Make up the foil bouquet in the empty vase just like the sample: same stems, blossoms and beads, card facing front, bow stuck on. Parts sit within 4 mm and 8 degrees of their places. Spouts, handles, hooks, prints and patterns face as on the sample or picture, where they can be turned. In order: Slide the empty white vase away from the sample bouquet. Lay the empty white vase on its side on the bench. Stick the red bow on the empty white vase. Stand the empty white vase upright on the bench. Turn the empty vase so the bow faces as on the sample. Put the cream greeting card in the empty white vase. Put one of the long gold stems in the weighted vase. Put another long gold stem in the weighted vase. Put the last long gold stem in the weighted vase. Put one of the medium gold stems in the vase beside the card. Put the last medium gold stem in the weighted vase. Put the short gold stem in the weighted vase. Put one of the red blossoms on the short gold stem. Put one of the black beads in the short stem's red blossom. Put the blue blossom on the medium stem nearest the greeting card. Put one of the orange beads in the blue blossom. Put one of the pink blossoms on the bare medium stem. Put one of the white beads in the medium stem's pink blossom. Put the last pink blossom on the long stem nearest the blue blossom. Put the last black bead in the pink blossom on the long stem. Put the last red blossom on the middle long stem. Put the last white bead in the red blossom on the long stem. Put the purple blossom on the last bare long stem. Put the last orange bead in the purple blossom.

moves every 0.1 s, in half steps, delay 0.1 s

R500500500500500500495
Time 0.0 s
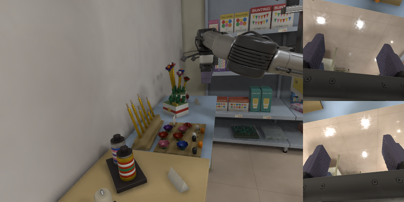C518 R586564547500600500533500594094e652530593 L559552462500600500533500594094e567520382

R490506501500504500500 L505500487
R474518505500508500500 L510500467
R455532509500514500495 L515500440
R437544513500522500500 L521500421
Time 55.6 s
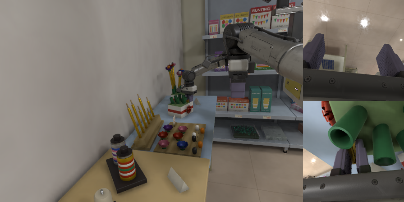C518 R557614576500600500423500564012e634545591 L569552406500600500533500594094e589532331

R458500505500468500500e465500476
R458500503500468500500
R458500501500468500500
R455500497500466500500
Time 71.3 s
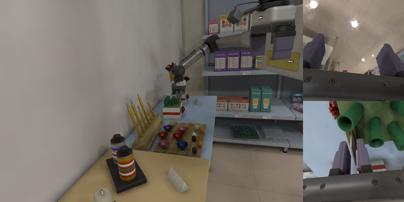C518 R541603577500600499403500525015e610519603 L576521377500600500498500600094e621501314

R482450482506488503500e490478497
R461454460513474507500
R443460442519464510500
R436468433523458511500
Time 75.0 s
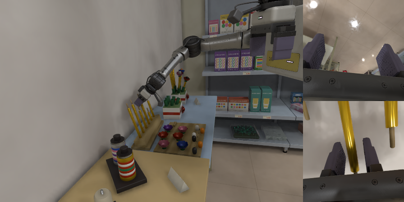C518 R473590513434571524468502405034e560518547 L576521377500600500498500600094e621501314

hold
R500500502498500500497
hold
R500500500500500500497
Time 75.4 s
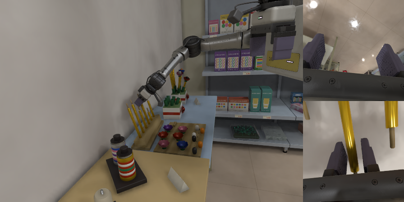C518 R473590514434571524468502405028e561518548 L576521377500600500498500600094e621501314

hold
R500500500500500500497
hold
R500500500500500500497
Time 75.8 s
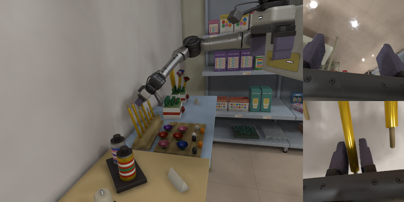C518 R473590514434571523468502405022e561518548 L576521377500600500498500600094e621501314

hold
R500500500500500500497
hold
R500500500500500500497
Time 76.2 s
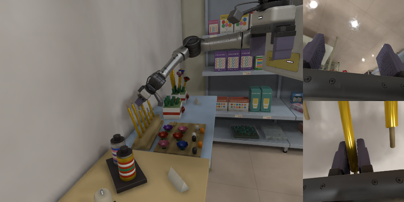C518 R473590514434571523468502405016e561518548 L576521377500600500498500600094e621501314

hold
R500500500500500500497
hold
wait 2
R494480501
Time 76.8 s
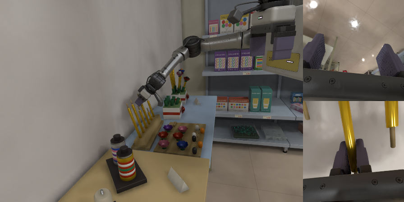C518 R473590514434571523468502405013e561518548 L576521377500600500498500600094e621501314

R488456503
R486434504
R491426505
R507424521500500502500e513444529
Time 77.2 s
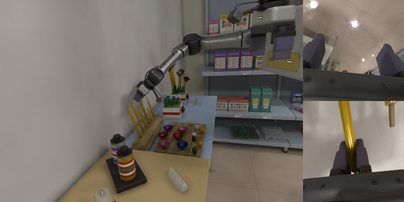C518 R471579514434571523468502405013e561512549 L576521377500600500498500600094e621501314

R527426543502500504500e527444555
R546436569503500506500e544450581
R559452588503500508500
R566460595501500508500
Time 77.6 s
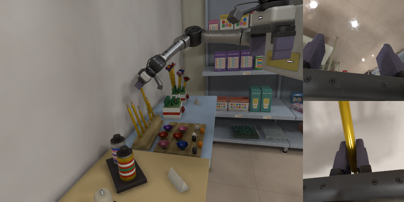C518 R478564526431568524468502405013e570501566 L576521377500600500498500600094e621501314

R566462597501502508500
R566470599503502508500
R568478599503500508500
R570486598503500508500e597520587
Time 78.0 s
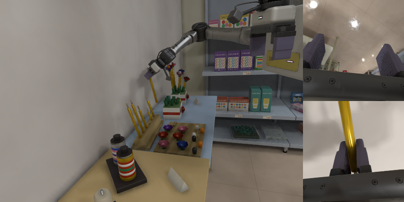C518 R492556547427563526468501405013e587498587 L576521377500600500498500600094e621501314

R568490599503500508500e602530581
R563496591501500506500
R554502578501502506500
R534514550
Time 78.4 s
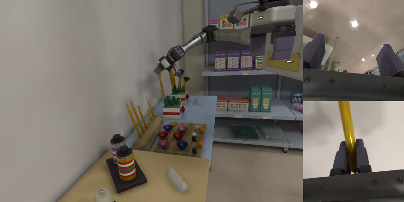C518 R507554568424559526468500405013e608505602 L576521377500600500498500600094e621501314

R516524520500500502500
R505516505
R500506502
hold
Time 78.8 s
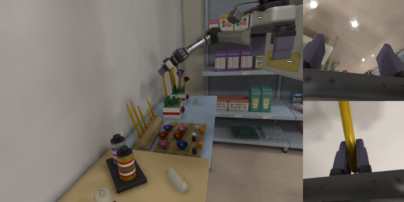C518 R510558573423558527467500405013e611507604 L576521377500600500498500600094e621501314

hold
R500500498
R500504498
R500510500
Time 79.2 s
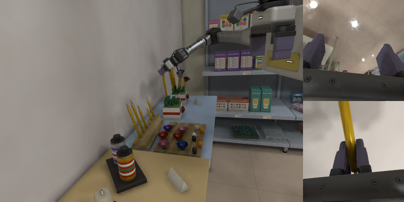C518 R510558573423558527467500405013e611507604 L576521377500600500498500600094e621501314

R500512500
R500512500
R500510500
R500510500
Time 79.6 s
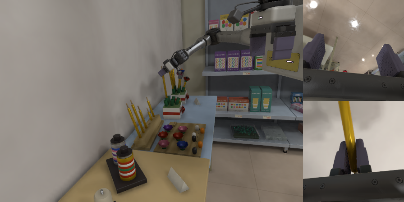C518 R510561573423558527467500405013e610508604 L576521377500600500498500600094e621501314

R502512500
R502514500500500500500
R502512500
R500510500
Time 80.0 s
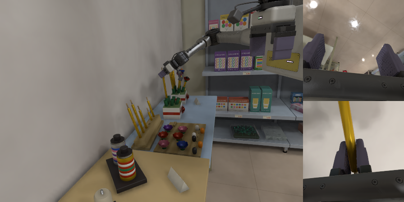C518 R510563573423557527467501405013e610508603 L576521377500600500498500600094e621501314

R500510500
R502512500
R502512500
R500510500
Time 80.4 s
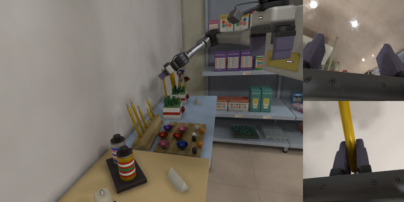C518 R510565573423558527467501405013e609509603 L576521377500600500498500600094e621501314

R500510500
R502512500
R502512500
R500512500
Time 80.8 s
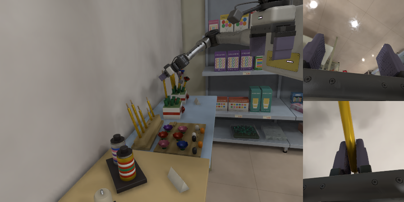C518 R511568573423558527467500405013e609510603 L576521377500600500498500600094e621501314

R500510500
R502510498
R502508498
hold
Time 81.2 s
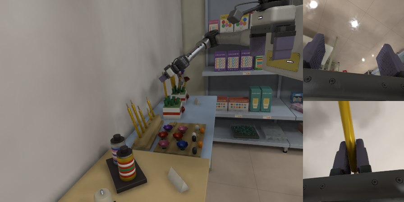C518 R511570573423557527467501406013e608511603 L576521377500600500498500600094e621501314

R500502500
hold
hold
hold
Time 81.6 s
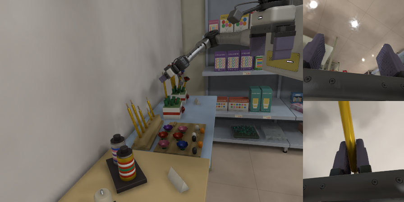C518 R511570573423558527467501405013e608511603 L576521377500600500498500600094e621501314

R500502500500500500511
hold
hold
hold
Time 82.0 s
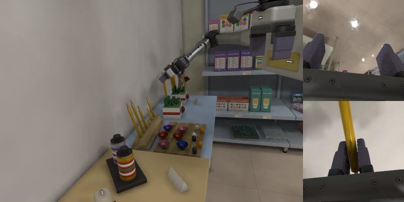C518 R511571573423558527467501406024e608511603 L576521377500600500498500600094e621501314

hold
hold
R508494497
R525482491
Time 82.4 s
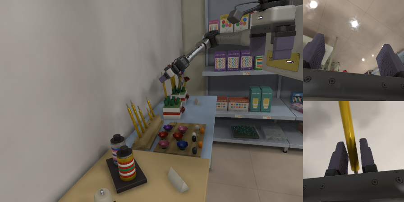C518 R511571573423558527467501405024e608511603 L576521377500600500498500600094e621501314

R538470481
R543466469
R526476445500500498500
R494498414500500496500
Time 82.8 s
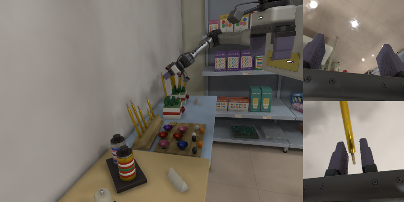C518 R519564565423558527467501405024e612510605 L576521377500600500498500600094e621501314

R467514391497500494500
R458520384497500494500
R458518386499500494500
R457518388499500494500
